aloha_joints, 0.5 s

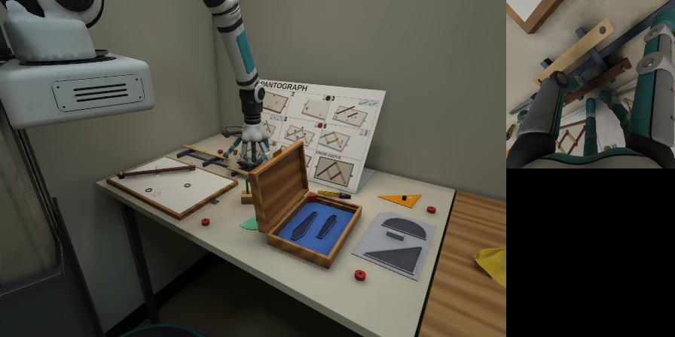R joints -24 69 85 0 26 4, 571 226 823, 0 0 -100, 94 34 0, 30, tips 0 -23 147, 109 -35 133, 13 18 147, -13 19 146, -113 -37 129. Torso joints 863. Base. Camera 35 -615 1266, 48 76 -43, 84 -54 -2
[-0.414, 1.201, 1.482, 0.005, 0.457, 0.063, 0.19, 0.000, -0.023, 0.147, 0.109, -0.035, 0.133, 0.013, 0.018, 0.147, -0.013, 0.019, 0.146, -0.113, -0.037, 0.129, 0.863, 0.000, 0.000, 0.000]

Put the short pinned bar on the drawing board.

[-0.414, 1.243, 1.451, 0.005, 0.447, 0.063, 0.12, 0.000, -0.016, 0.147, 0.113, -0.036, 0.129, 0.009, 0.012, 0.147, -0.010, 0.014, 0.147, -0.112, -0.037, 0.130, 0.863, 0.000, 0.000, 0.000]
